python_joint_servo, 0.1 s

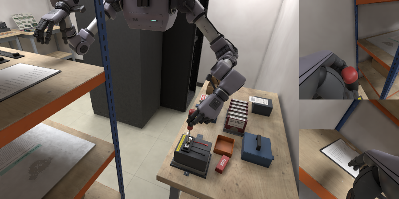R joints 38 23 123 -155 106 -170, 536 -223 543, 26 -1 -97, 96 5 26, 96, tips 15 -12 123, 26 105 124, 5 106 125, -16 106 122, -40 102 103. L joints 3 47 98 76 -61 2, 492 395 273, -6 -49 -87, -99 14 -1, 24, tips 16 -26 124, 22 -66 125, 5 -65 125, -12 -42 56, -28 -40 51. Torso joints 749. Base. Camera 1145 476 755, -79 -33 -52, -39 92 0
right.servo_j([0.669, 0.404, 2.143, -2.708, 1.857, -2.963])
right.gripper.move(0.096)
right.move_thumb(0.015, -0.012, 0.123)
right.move_index(0.026, 0.105, 0.124)
right.move_middle(0.005, 0.106, 0.125)
right.move_ring(-0.016, 0.106, 0.122)
right.move_little(-0.040, 0.102, 0.103)
left.servo_j([0.056, 0.814, 1.710, 1.328, -1.069, 0.039])
left.gripper.move(0.024)
left.move_thumb(0.016, -0.026, 0.124)
left.move_index(0.022, -0.066, 0.125)
left.move_middle(0.005, -0.065, 0.125)
left.move_ring(-0.012, -0.042, 0.056)
left.move_little(-0.028, -0.040, 0.051)
torso.move(0.749)
base.move(0.000, 0.000, 0.000)

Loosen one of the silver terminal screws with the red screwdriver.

right.servo_j([0.670, 0.406, 2.143, -2.707, 1.859, -2.963])
left.servo_j([-0.137, 0.767, 1.909, 0.846, -0.864, 0.652])
left.gripper.move(0.009)
left.move_thumb(0.020, -0.063, 0.108)
left.move_index(0.020, -0.046, 0.118)
left.move_middle(0.005, -0.047, 0.117)
left.move_ring(-0.012, -0.042, 0.057)
left.move_little(-0.027, -0.040, 0.051)
